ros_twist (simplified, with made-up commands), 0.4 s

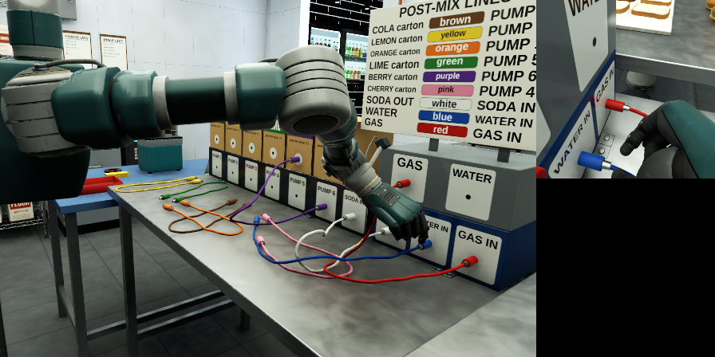R 714 -243 897, 54 3 -84, 5 -100 0, 5, tips 14 36 122, 15 69 126, 7 45 62, -10 43 56, -22 42 51. Base. Camera 46 -753 1195, 50 84 -23, 86 -51 3

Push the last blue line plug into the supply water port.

twist: {linear: {x: -0.164, y: -0.005, z: 0.084}, angular: {x: 0.00, y: 0.00, z: 0.00}}
gripper: {position: 0.008}
thumb: {thumb_x: 0.003, thumb_y: 0.008, thumb_z: 0.002}
index: {index_x: 0.003, index_y: -0.019, index_z: -0.002}
middle: {middle_x: -0.002, middle_y: 0.000, middle_z: 0.026}
ring: {ring_x: 0.001, ring_y: -0.005, ring_z: 0.019}
little: {little_x: 0.002, little_y: -0.006, little_z: 0.019}
cmd_vel: {linear: {x: -0.001, y: 0.000}, angular: {z: -0.002}}
